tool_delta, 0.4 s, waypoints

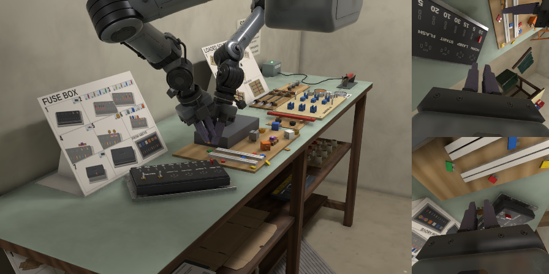R 23 566 1617, -27 94 -20, 77 9 -63, 18. L 11 490 1441, 36 89 26, 80 -44 41, 14. Base. Camera 649, 0 33 95, 100 -1 0

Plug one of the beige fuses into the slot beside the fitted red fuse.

R458563457507454529496 L509558526467503485500 B500500500
